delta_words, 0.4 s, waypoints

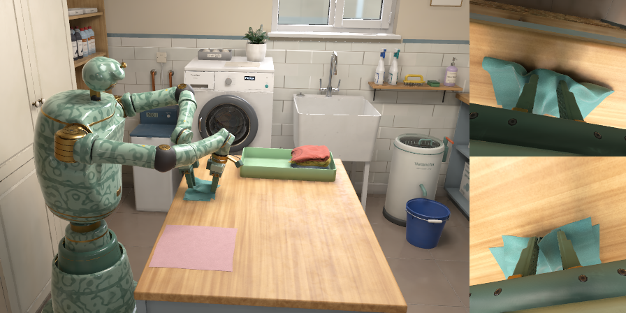R -73 753 1608, -17 99 3, -13 1 -99, 30. L -166 754 1626, 17 98 -4, 14 1 99, 30. Base. Camera 778, 0 36 93, 100 -1 0

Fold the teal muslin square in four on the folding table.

R left 7 up 54 near 16 tipnear 1 cw 13 tipright 1 L left 5 up 54 away 14 tipaway 1 cw 11 tipleft 1 B500500500
